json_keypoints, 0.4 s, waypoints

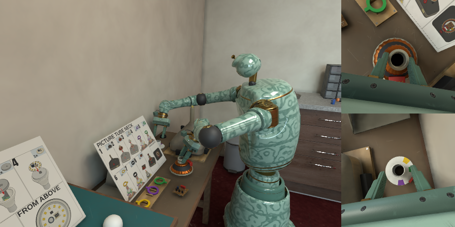R 673 -112 75, 14 50 -86, 96 -27 0, 54. L 493 176 72, 47 21 -86, 40 -92 0, 41. Base. Camera 431 1243 665, 11 -95 -30, -99 -12 0
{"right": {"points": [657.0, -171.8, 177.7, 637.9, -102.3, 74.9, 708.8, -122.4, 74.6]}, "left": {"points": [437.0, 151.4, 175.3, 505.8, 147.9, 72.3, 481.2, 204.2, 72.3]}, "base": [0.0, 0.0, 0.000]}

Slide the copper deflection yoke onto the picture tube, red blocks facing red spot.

{"right": {"points": [656.6, -172.0, 178.2, 637.6, -102.5, 75.4, 708.5, -122.6, 75.2]}, "left": {"points": [429.3, 144.8, 329.6, 491.9, 144.0, 226.7, 488.4, 164.8, 226.6]}, "base": [0.0, -0.1, 0.000]}
